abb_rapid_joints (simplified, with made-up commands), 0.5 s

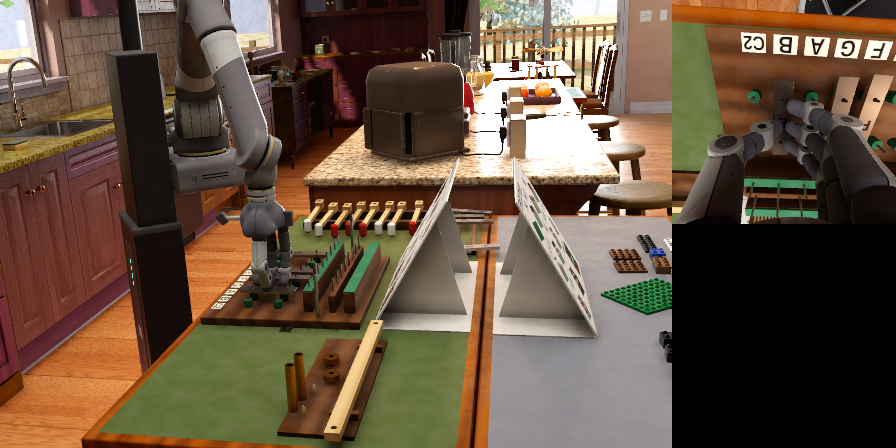R joints 100 36 11 115 -22 35 -142, 55 -486 67, 0 0 -100, 60 80 0, 3, tips 0 -14 176, 30 12 178, 0 12 178, -30 12 179. Torso joints 788. Base. Camera -429 -1982 627, 38 88 -27, 91 -41 -6
MoveAbsJ [99.7,36.1,10.9,114.7,-22.1,35.3,-142.0], v10, fine, tool0;
g_MoveTo 2.8;
Set_thumb [0.0,-14.1,176.2];
Set_index [30.3,11.9,178.4];
Set_middle [0.0,12.0,178.2];
Set_ring [-30.3,11.7,178.7];
Set_torso [788.3];
Set_base [0.0,0.0,0.0];

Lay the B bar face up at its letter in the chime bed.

MoveAbsJ [99.6,36.5,10.7,114.7,-22.1,34.8,-141.7], v10, fine, tool0;
g_MoveTo 6.0;
Set_thumb [0.0,-17.6,174.2];
Set_index [30.3,18.0,177.4];
Set_middle [0.0,18.0,177.1];
Set_ring [-30.3,17.8,177.1];
